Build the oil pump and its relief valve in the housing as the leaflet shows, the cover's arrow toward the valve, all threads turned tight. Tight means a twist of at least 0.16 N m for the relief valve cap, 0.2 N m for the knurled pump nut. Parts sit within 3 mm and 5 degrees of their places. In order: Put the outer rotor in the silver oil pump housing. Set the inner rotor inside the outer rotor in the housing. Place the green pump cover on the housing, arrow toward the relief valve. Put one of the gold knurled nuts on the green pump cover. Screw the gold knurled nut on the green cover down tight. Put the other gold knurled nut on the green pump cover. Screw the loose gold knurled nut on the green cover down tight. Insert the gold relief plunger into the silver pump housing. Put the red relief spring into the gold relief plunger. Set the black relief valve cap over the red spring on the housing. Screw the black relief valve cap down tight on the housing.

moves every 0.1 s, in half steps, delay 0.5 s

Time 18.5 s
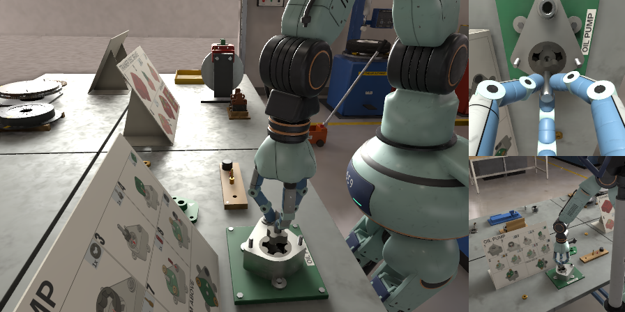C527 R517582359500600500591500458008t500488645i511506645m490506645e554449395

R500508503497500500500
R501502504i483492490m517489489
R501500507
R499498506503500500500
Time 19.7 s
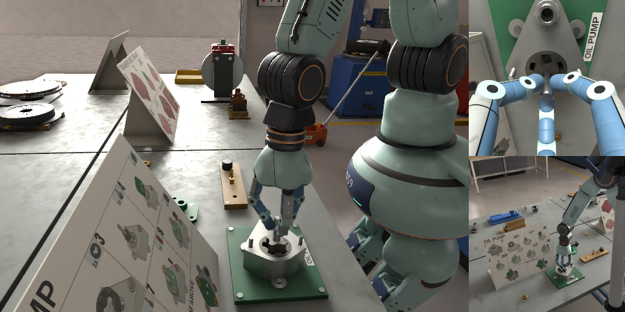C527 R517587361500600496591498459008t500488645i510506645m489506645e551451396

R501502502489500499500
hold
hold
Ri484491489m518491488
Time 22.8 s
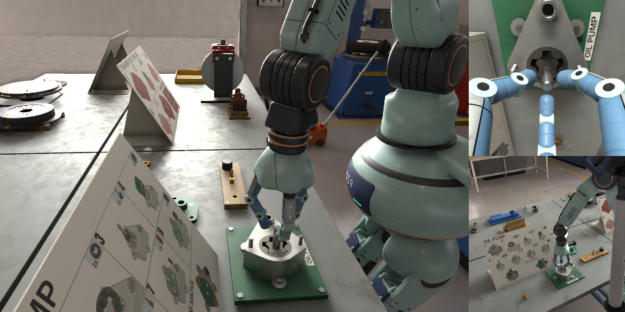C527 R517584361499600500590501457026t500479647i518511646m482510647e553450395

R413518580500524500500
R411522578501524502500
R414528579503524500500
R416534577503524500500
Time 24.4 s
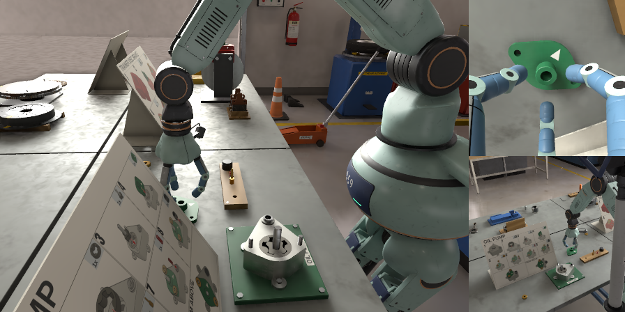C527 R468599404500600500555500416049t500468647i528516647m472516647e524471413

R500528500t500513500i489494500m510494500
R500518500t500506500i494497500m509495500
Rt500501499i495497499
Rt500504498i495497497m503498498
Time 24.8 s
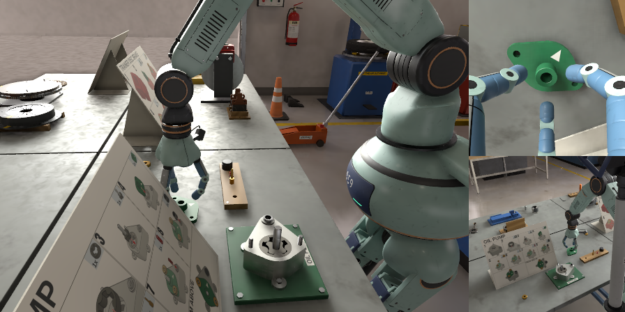C527 R468602404500600500555500416046t500470647i527515647m473516647e523473413

Rt500509497i490494495m508496496
Rt500513495i485491492m513493492
Ri484491492m514492492
hold
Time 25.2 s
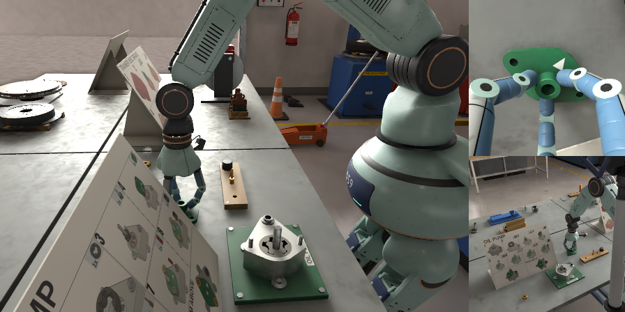C527 R468606404500600500555500416024t500480647i518510647m483510647e521475413

Rt500512494i484490491m514492492
R500496500m515492492
R502476499500496500500m515491492
R508452494500490500500i483490490m516491491
R527428476500476500500t500513494
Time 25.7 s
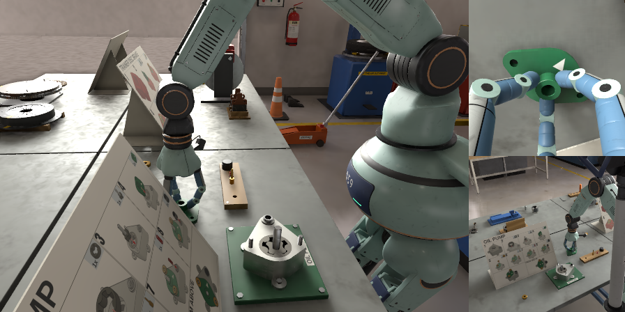C527 R468606404500600500555500416021t500482646i516510647m483510646e521475413

R549414456500464500500t500514493i481489489m517490490
R570418437500456500500t500515493i480488488m519489489
R582434427502454499500
R587448420502452499500
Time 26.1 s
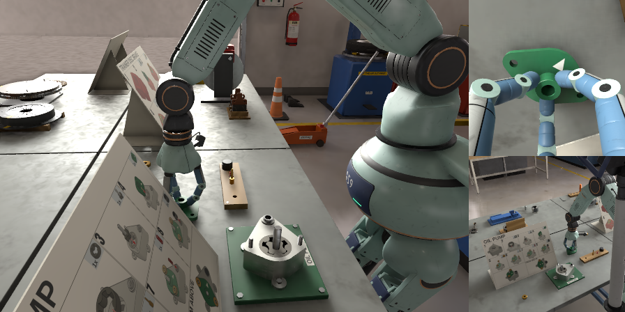C527 R468603404500600500557500418021t500483646i516509647m483510646e522474413

R591458415500450497500
R595466414500450497500
R598474412499448498500
R592486417499448498500
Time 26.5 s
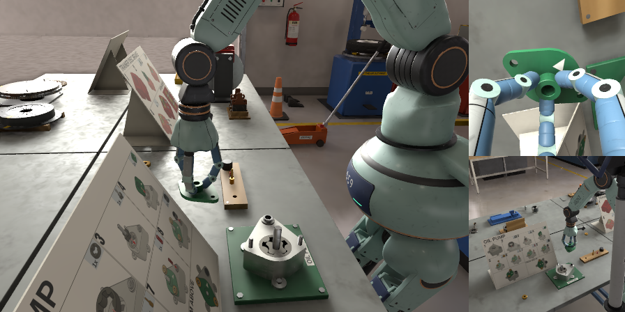C527 R483584391499600500580501440021t500483646i516509646m483510646e538457408

R584498423500448497500
R560514444500458497500
R532524469499470498500
R513518487
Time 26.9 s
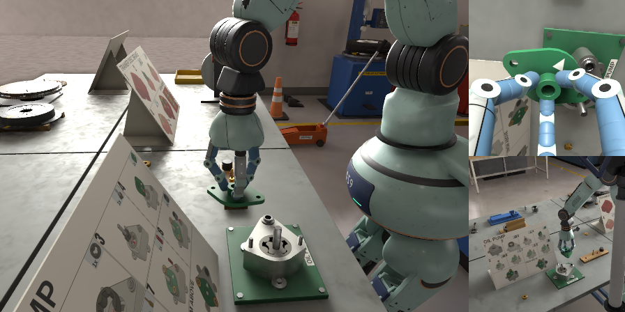C527 R504576372499600500597501475021t500483646i516509646m483510646e552448403

R503506498499496498500
hold
hold
hold
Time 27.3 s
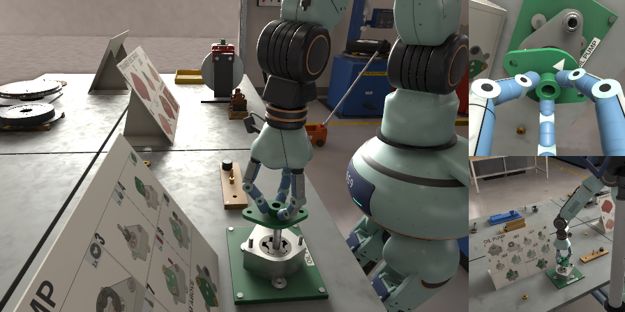C527 R517579360499600501600501507021t500483646i516509646m483510646e556448397

R500502500
R500506500500502500500
R498510501501504502500
R498510501
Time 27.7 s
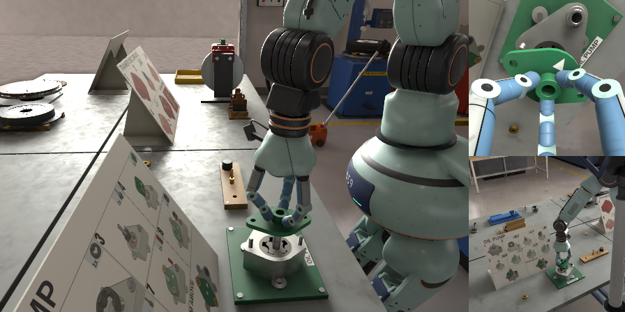C527 R517579360500600500600500508021t500483646i516509646m483510646e556448396

R500510500
R501510502
R501510502
R500510500
R500510500
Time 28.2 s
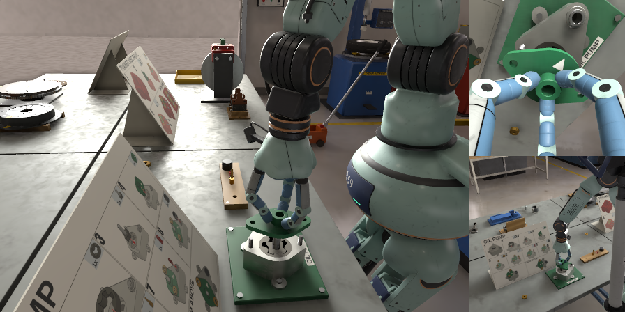C527 R517581360499600501600501507021t500483646i516509646m483510646e555449395

R500510500i479489488
R500510500
R500508500
R500510500
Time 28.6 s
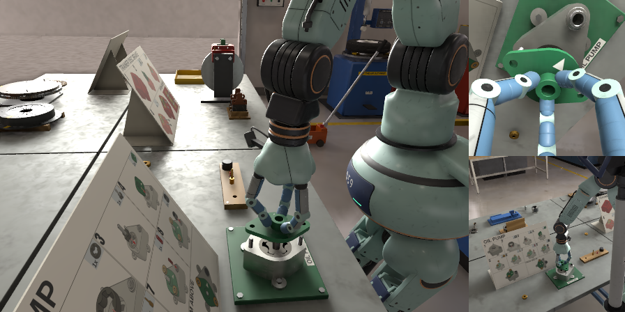C527 R517583360499600501600501507021t500483646i516509646m483510646e553450394

R500510500
R500510500
R500510500
R500510500
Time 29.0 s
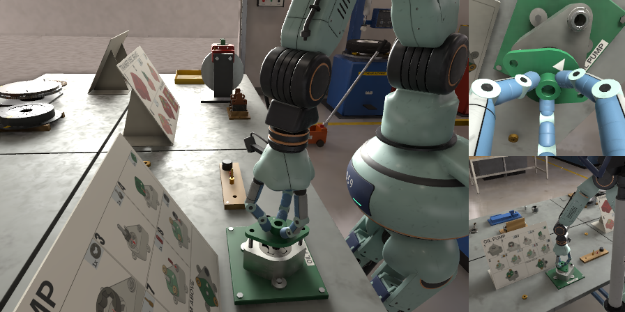C527 R517586360499600501600501507021t500483646i516510646m483510646e552451394

R500508500
R500510500
R503510500
R502510499
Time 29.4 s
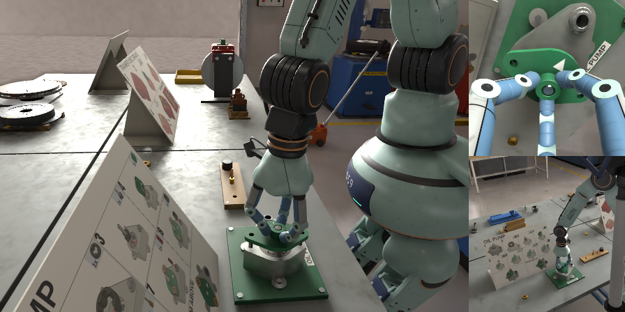C527 R517588360499600501600501507021t500483646i516510646m483510646e551453392

R500510500
R500510500
R500506500
hold
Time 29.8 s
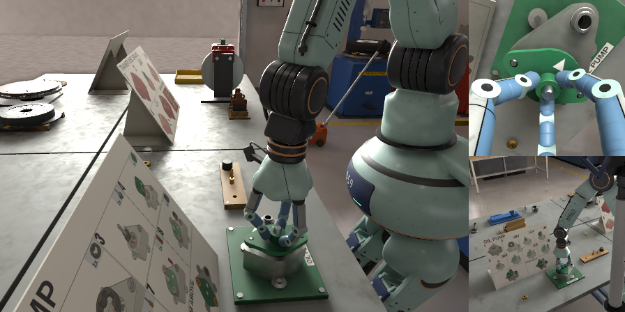C527 R517590360499600501600501507021t500483646i516510646m483510646e550454392

hold
R500502500t500511495i485492492m514493493
Rt500503499i495498498m504498498
Rt500499500i501501500m499500500
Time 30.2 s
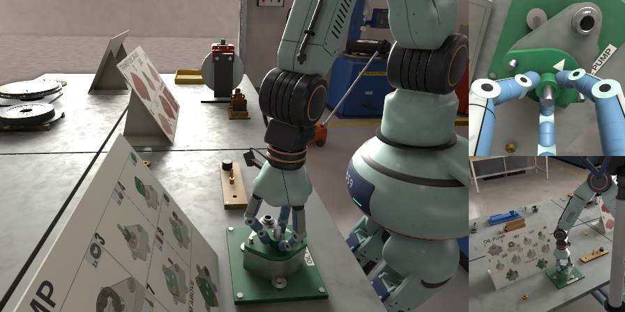C527 R517593360499600501600501507021t500483646i516509646m483510646e548455390

Rt500497500i503501500m497501500
Rt500494500i504502500m496502500
Rt500490500i508505500m492505500
Rt500492500i509505500m491505500
Rt500496500i508505500m492505500
Ri506503500m494504501
hold
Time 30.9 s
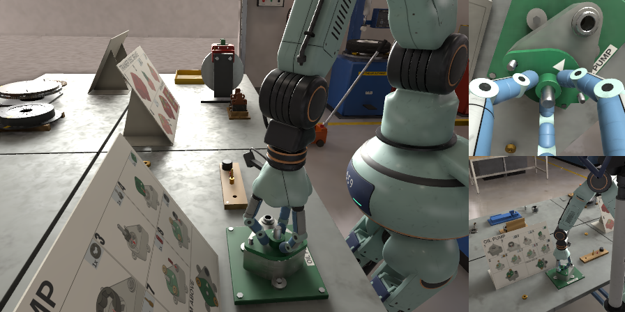C527 R517593360499600501600501507026t500480646i518511646m481511646e548455390

hold
R500498500i498498500m498501501
R500476500i496498500m499501501
R500454500500502500500m502499500
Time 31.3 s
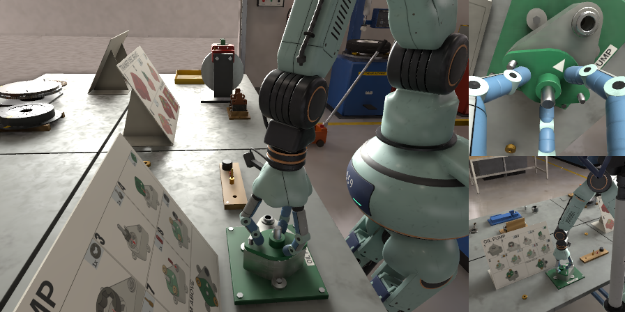C527 R517593360499600501600501507045t500471647i527516646m472516646e548455390

R495446507500508500500m504498500
R485448520500518500500t500497500i502501501m502499500
R462462546500530500500
R439476571500540500500i502501500
R423486589500544500500
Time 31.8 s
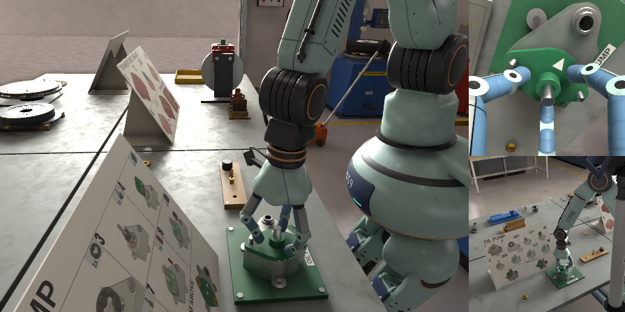C527 R517591360499600501600501507046t500471647i527515646m471517647e550454391

R417494594500544500500
R416502597502542499500
R418506599502540499500
R416508600501540502500
